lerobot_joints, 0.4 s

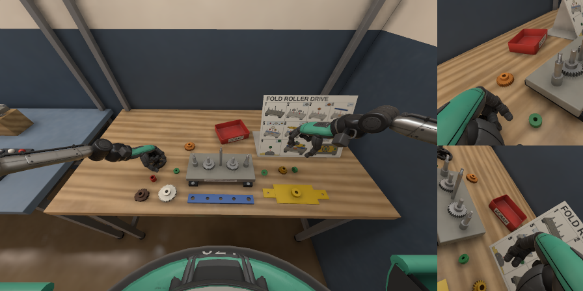R joints 100 85 -112 116 88 -41 -5, 434 -296 197, -1 0 -100, 82 57 -1, 46, tips 15 16 124, 24 77 126, 6 77 125, -10 40 66, -22 39 60. L joints 79 68 -114 92 136 -22 -32, 452 257 68, -17 -39 -91, -92 40 0, 24, tips 15 -20 124, 15 -74 126, 7 -43 73, -10 -41 65, -21 -39 59. Torso joints 368. Base. Head 0 47. Camera 91 0 604, 66 0 -75, 0 -100 0
{"right_j1.pos": 100.0, "right_j2.pos": 85.0, "right_j3.pos": -112.4, "right_j4.pos": 116.2, "right_j5.pos": 87.6, "right_j6.pos": -40.8, "right_j7.pos": -5.2, "right_grip.pos": 48, "right_thumb_x.pos": 14.8, "right_thumb_y.pos": 15.9, "right_thumb_z.pos": 124.3, "right_index_x.pos": 23.9, "right_index_y.pos": 76.9, "right_index_z.pos": 125.6, "right_middle_x.pos": 6.2, "right_middle_y.pos": 77.3, "right_middle_z.pos": 125.2, "right_ring_x.pos": -10.2, "right_ring_y.pos": 39.9, "right_ring_z.pos": 65.8, "right_little_x.pos": -21.7, "right_little_y.pos": 38.9, "right_little_z.pos": 59.6, "left_j1.pos": 78.9, "left_j2.pos": 68.3, "left_j3.pos": -114.0, "left_j4.pos": 92.2, "left_j5.pos": 135.6, "left_j6.pos": -22.2, "left_j7.pos": -32.2, "left_grip.pos": 25, "left_thumb_x.pos": 14.8, "left_thumb_y.pos": -19.7, "left_thumb_z.pos": 124.4, "left_index_x.pos": 14.8, "left_index_y.pos": -73.8, "left_index_z.pos": 125.6, "left_middle_x.pos": 6.6, "left_middle_y.pos": -43.1, "left_middle_z.pos": 73.4, "left_ring_x.pos": -9.9, "left_ring_y.pos": -40.8, "left_ring_z.pos": 64.6, "left_little_x.pos": -21.3, "left_little_y.pos": -38.9, "left_little_z.pos": 58.7, "t1.pos": 368.1, "forward.pos": 0.0, "left.pos": 0.0, "turn_left.pos": 0.0, "pan.pos": 0.0, "tilt.pos": 47.1}

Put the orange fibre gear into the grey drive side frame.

{"right_j1.pos": 99.9, "right_j2.pos": 85.0, "right_j3.pos": -112.5, "right_j4.pos": 116.1, "right_j5.pos": 87.6, "right_j6.pos": -40.7, "right_j7.pos": -5.3, "right_grip.pos": 48, "right_thumb_x.pos": 14.9, "right_thumb_y.pos": 15.7, "right_thumb_z.pos": 124.3, "right_index_x.pos": 23.9, "right_index_y.pos": 76.8, "right_index_z.pos": 125.6, "right_middle_x.pos": 6.2, "right_middle_y.pos": 77.4, "right_middle_z.pos": 125.2, "right_ring_x.pos": -10.3, "right_ring_y.pos": 40.3, "right_ring_z.pos": 65.6, "right_little_x.pos": -21.5, "right_little_y.pos": 39.0, "right_little_z.pos": 59.6, "left_j1.pos": 84.5, "left_j2.pos": 51.4, "left_j3.pos": -119.8, "left_j4.pos": 80.1, "left_j5.pos": 135.9, "left_j6.pos": -16.7, "left_j7.pos": -17.7, "left_grip.pos": 25, "left_thumb_x.pos": 14.7, "left_thumb_y.pos": -19.8, "left_thumb_z.pos": 124.4, "left_index_x.pos": 14.8, "left_index_y.pos": -73.9, "left_index_z.pos": 125.5, "left_middle_x.pos": 6.6, "left_middle_y.pos": -44.0, "left_middle_z.pos": 74.1, "left_ring_x.pos": -9.9, "left_ring_y.pos": -39.7, "left_ring_z.pos": 65.9, "left_little_x.pos": -21.0, "left_little_y.pos": -39.1, "left_little_z.pos": 58.7, "t1.pos": 368.4, "forward.pos": 0.0, "left.pos": 0.0, "turn_left.pos": 0.0, "pan.pos": 0.0, "tilt.pos": 46.9}
